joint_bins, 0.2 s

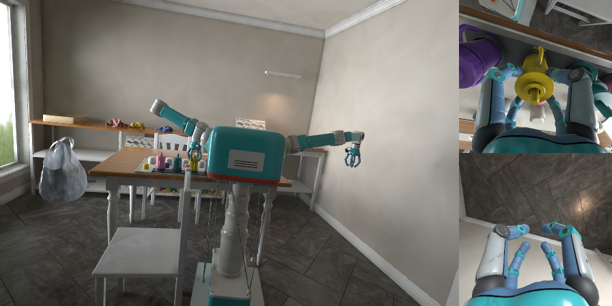R joints 67 98 -77 35 110 -93 -28, 305 -803 193, -1 1 -100, 95 -32 -1, 31, tips 0 -22 123, 22 0 123, 0 22 123, -22 0 123. L joints 111 94 -116 143 -88 65 -136, 294 326 112, 1 0 -100, -93 36 -1, 53, tips 0 32 122, 34 0 122, 0 -34 122, -32 0 122. Torso joints 357. Base. Camera -1401 133 509, 98 -3 -19, -1 -99 12

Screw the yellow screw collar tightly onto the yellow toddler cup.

128 128 128 128 128 128 128 63 128 128 128 128 128 128 128 128 128 128 128 128 128 128 128 128 128 128 128 76 128 140 135 143 128 141 128 112 142 113 129 141 128 128 128 128
